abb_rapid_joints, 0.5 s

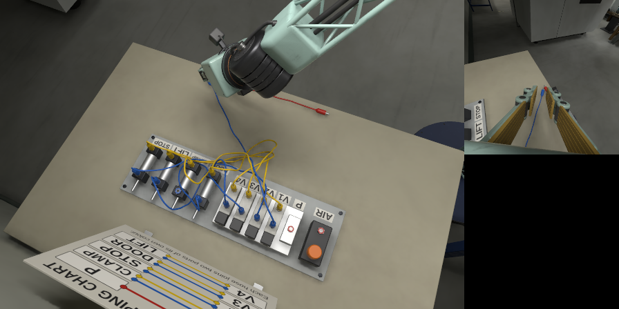R joints -34 52 84 -64 43 115, 968 381 155, 58 -35 -74, -53 -85 -1, 27. Torso joints 145. Camera 647 814 839, 22 -31 -92, -90 -42 -8
MoveAbsJ [-33.9,52.2,84.5,-63.8,43.1,114.9], vmax, fine, tool0;
g_MoveTo 26.6;
Set_torso [145.4];

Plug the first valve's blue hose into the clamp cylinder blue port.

MoveAbsJ [-30.8,60.3,77.9,-64.1,43.3,117.1], vmax, fine, tool0;
